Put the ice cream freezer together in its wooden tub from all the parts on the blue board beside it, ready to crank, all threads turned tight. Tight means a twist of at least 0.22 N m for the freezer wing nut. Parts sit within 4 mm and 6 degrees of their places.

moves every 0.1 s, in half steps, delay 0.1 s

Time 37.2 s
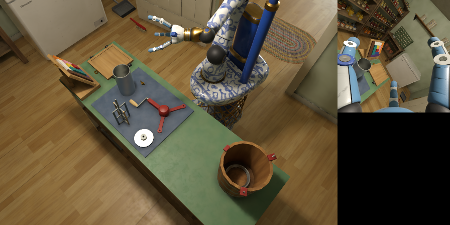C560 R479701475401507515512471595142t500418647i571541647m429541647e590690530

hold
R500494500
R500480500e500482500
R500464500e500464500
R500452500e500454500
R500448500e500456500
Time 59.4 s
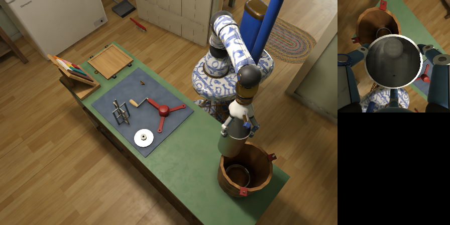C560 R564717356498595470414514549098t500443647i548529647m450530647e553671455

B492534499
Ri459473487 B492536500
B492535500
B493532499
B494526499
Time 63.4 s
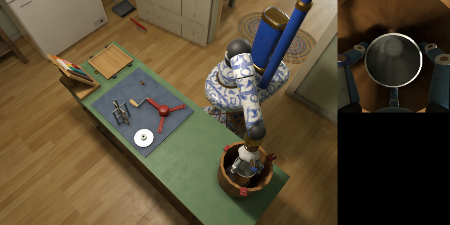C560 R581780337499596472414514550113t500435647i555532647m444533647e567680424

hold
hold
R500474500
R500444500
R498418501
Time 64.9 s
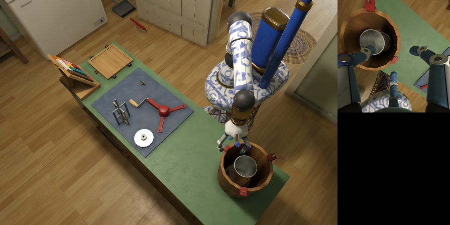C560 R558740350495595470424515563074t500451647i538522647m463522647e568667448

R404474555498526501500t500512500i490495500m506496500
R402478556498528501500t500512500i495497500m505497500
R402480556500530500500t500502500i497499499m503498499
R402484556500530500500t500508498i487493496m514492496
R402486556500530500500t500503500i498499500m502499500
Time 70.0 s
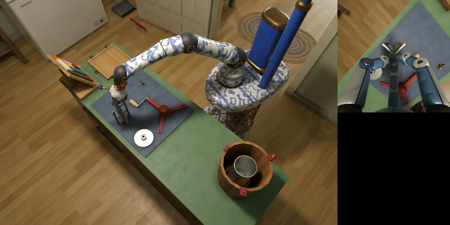C560 R423773428468595500548516586006t500490646i510506646m491505646e518696455

Rm515491490
Rt500514492i484491489m516490489
Ri484490489
hold
hold
R500496500i483490489
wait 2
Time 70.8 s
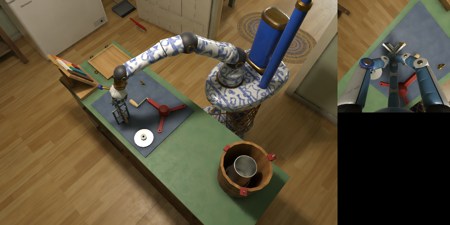C560 R423773428468595500548516586004t500490646i510506645m492505645e518696455

hold
R502490499
R504484498
R507474497
R515464495
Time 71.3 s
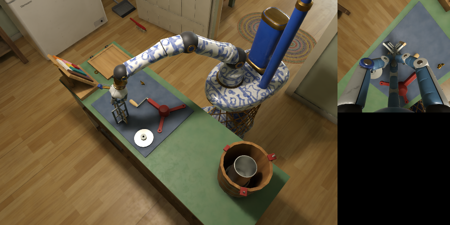C560 R423771428468595500548516586004t500490646i510506645m492505645e518696455

R526452490501496502500
R538444482501494502500
R551438473501490502500
R564436467500486500500
R575434462499482503500
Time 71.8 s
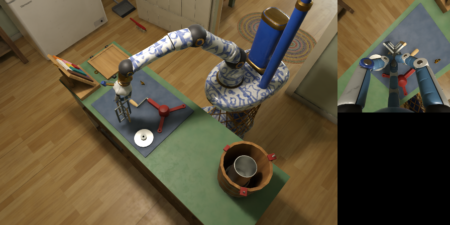C560 R432758423466594498542517589004t500490646i510506645m492505645e526687455

R580434459499480503500
R586434457499476503500
R586436457499476503500
R588438456499474503500
R588440456499472503500
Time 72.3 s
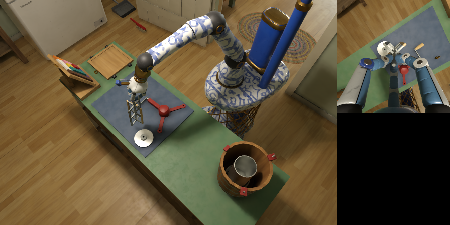C560 R454741412464593490523519595004t500490646i510506645m492505645e545673457

R588442456499472503500
R588444456499472503500t500515492i484489489
R589444455499470503500
R591446454499470503500
R590448452497470504500
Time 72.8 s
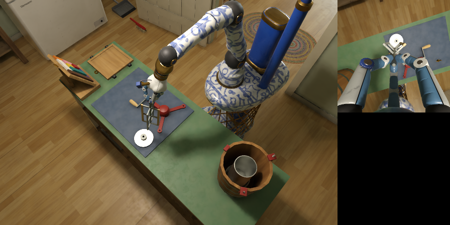C560 R477726400464591480497520598004t500490646i510506645m492505645e562665462

R590450452496470502500t500514492i485490490
R592452451496468502500m515490490
R592454451496468502500
R595456452496468502500
R595458452496468502500
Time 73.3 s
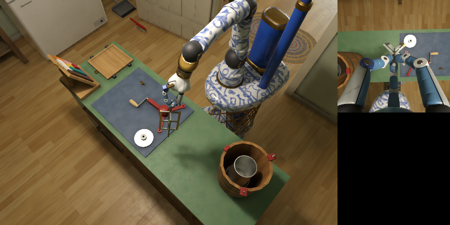C560 R502714387468590469470522593004t500490646i510506645m492505645e575662466

R594460451495470503500t500513492i486490490m514491490
R594462451495470503500
R594466451495470503500
R596470450496470502500t500514492i485490490m515490490
R597474449496470500500
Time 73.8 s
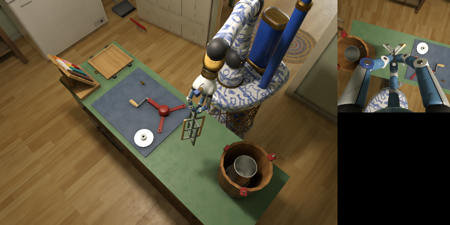C560 R527705373476587458445524580005t500490646i510506645m492505645e582662469

R597476449496470500500t500515491i484490489m516490489
R597482449494472501500
R597488449494472501500
R597496449496474500500
R596506450496474500500
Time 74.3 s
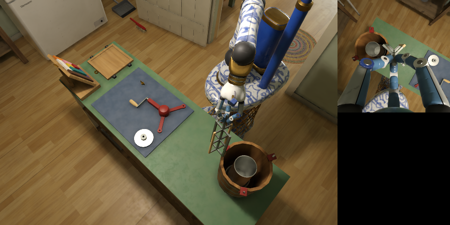C560 R553701359487585450426525562004t500490646i510506645m492505645e583662468

R592516451496476500500
R588526456496478500500
R575534462496482500500
R560538469496486500500
R545536478496490500500
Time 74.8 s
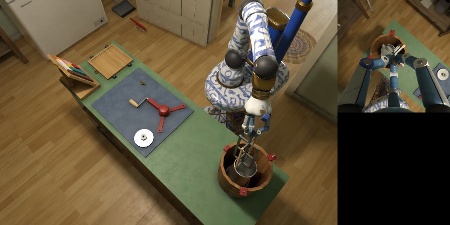C560 R576707347496584446415526546004t500490646i510506645m492505645e581662462

R531534485497494499500
R518524491
R509514496
R502506499
hold
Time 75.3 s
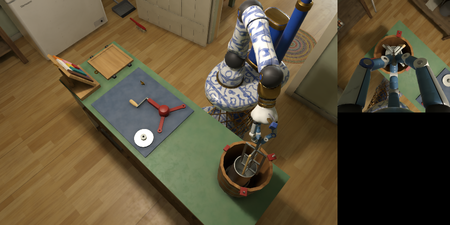C560 R582714343499584445414527543004t500490646i510506645m492505645e580663459

hold
hold
R501498502
R501500502
hold
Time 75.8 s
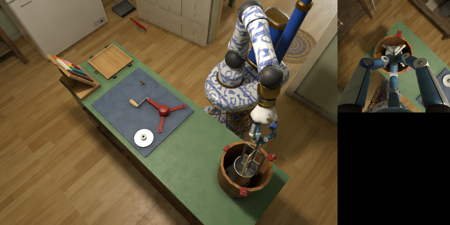C560 R582714344499584445414527543004t500490646i510506645m492505645e580663459

R499502503
R500504504
R500506504
R500508504
R500508504
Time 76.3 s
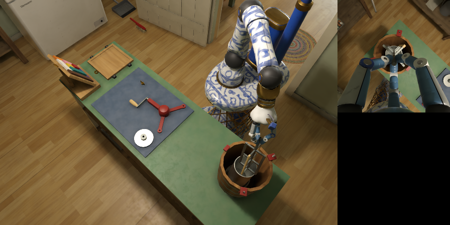C560 R582716344499584445414527543004t500490646i510506645m492505645e580663460

R500508504
R502508504
R502508504
R500508504
R499508503
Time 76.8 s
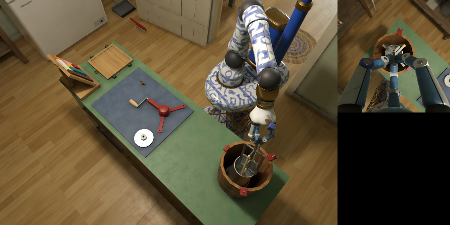C560 R582719345499584445414527543004t500490646i510506645m492505645e581663461

R499508503
R501506502
R501504506i484489489m515490490
R501504506
R500502509
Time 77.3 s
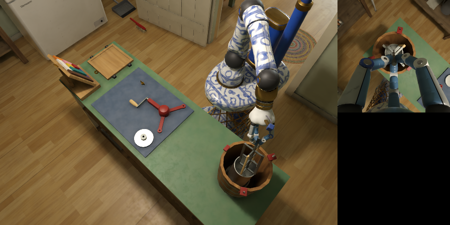C560 R582721346499584445414527543004t500490646i510506645m492505645e581662461

R500502509
R499500512
R499500512
R501500511
R501500511
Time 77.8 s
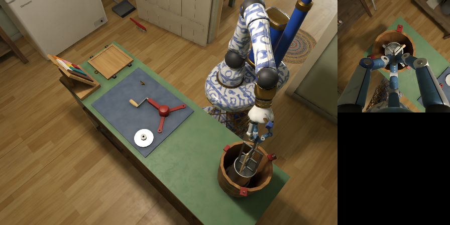C560 R582722348499583445414527543004t500490646i510506645m492505645e582662463

R500502509
R499502507
R500504504
R502506504
R501506502
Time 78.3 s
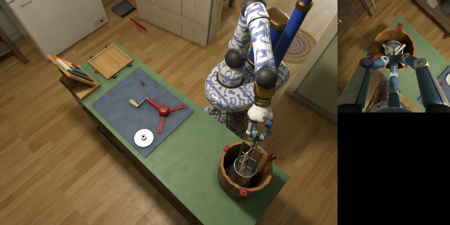C560 R582723350499584445414527543004t500490646i510506645m492505645e584662465

R501504502
R500504500
hold
hold
R499498503
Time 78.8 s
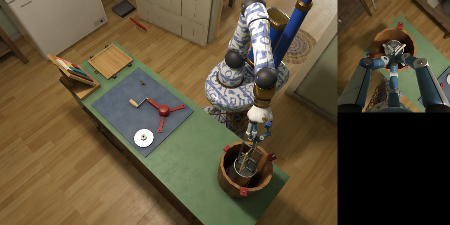C560 R582725350499584445414527543004t500490646i510506645m492505645e583662465

hold
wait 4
R500500500
hold
hold
hold
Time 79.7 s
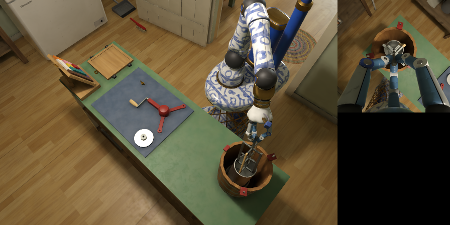C560 R582725350499584445414527543004t500490646i510506645m492505645e583662465

R499504494504500500500
R499510485511500499500
R498516477517500499500
R498520472521500499500e451516435
R498522472521500499500
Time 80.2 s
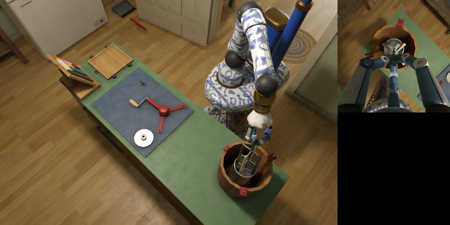C560 R582728346499588453414523545004t500490646i510506645m492505645e579663458

R497522470521500499500
R498520472522500500500
R498520472521500501500
R499518474518500500500
R499518480515500499500
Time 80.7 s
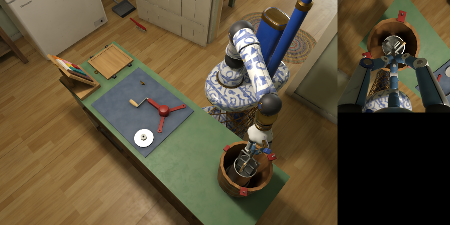C560 R581735339500596472414514549004t500490645i510506645m492505645e569670439

R499524489
R501536497
R501554502
R499570503
R498580501
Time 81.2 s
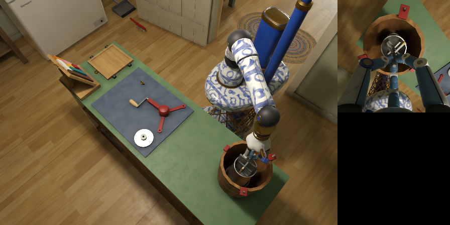C560 R581745337500597477414512550004t500490645i510506645m492505645e568675431

R500580500
R501570502e488514484
R501556502
R499540503
R501528502
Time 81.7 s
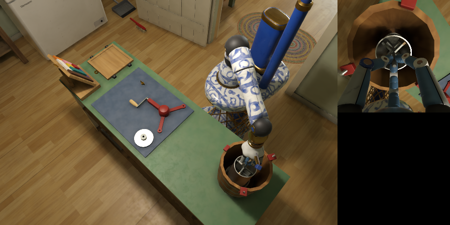C560 R581764337500597477414512550004t500490645i510506645m492505645e565678427

R501524502
R500520500
R500510500
R501502502
hold
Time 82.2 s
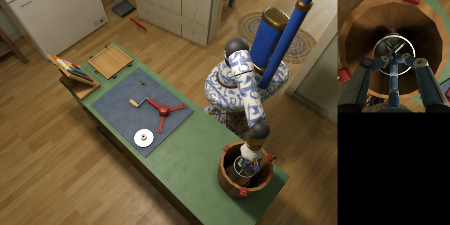C560 R581770337500597477414512550004t500490645i510506645m492505645e565679426

hold
R498500501t500512493i488491492m511493493
R498498501t500504498i496497498m504497498
Rt500499500i501500500m499500500
R501496502t500499500i501501500m499501500
R501494502t500499500i501501500m499501500
Rt500498499i502501499m498501499
Rt500494500i505503500m495503500
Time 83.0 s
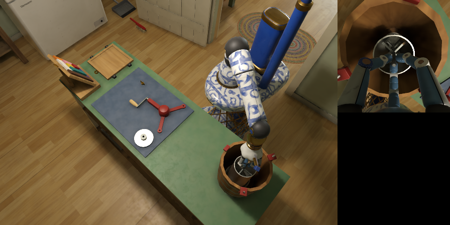C560 R581769337500597477414512550009t500488646i512507646m490506646e565679426

R498498501t500490500i507504501m492504501
Rt500492501m493504501
hold
R500496500t500499500
R500474500
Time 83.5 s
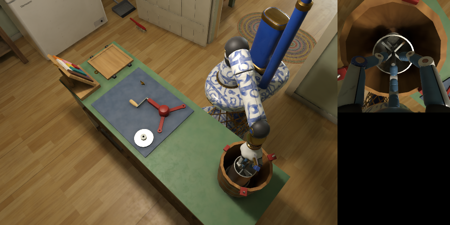C560 R581769337500597477414512550027t500478646i518511646m482510646e565679426

R500448500t500497500i503502500m497502500
R496430502t500492500i508504500m492504500
R489428505t500487500i512507500m488507500
R464438517500504500500
R438452528500506500500
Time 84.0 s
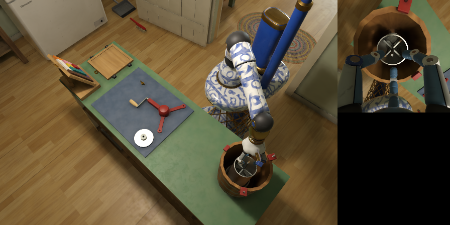C560 R580754338500597476414512550047t500468646i527516646m473516646e566676430

R414468539498512501500
R402482545496516502500
R399494548495520503500e489478556
R397502549495522503500
R397510549495522504500
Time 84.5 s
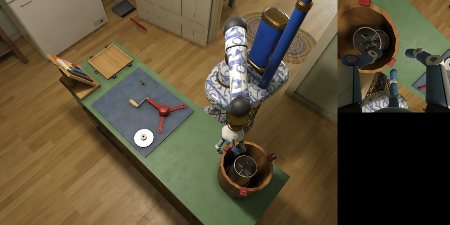C560 R556748349495596473421513561056t500464646i531518647m469518646e564669444

R399516548495524504500
R401518547495524504500
R399522548497524504500
R401526547499526503500
R402528545499526503500
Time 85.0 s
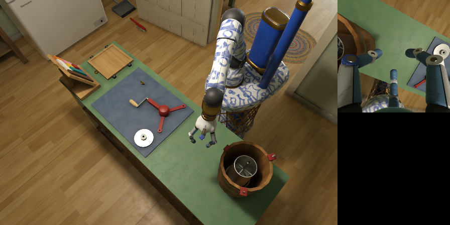C560 R529753362487595471436514575056t500464646i531518647m469518646e563667452

R402532545501526502500
R403534547500526500500
R404538544498526501500
R406540545498526501500
R405542543501526502500e454520497
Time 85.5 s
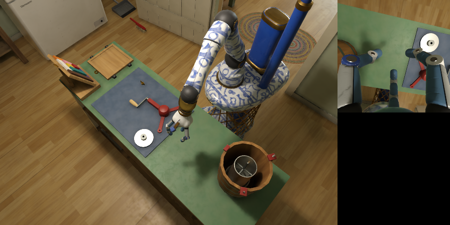C560 R503762374480595474455514588056t500464646i531518647m469518646e556669453

R405546543500524500500
R407552542503524496500
R411552541504524494500
R413558540507524492500
R414562539509522491500
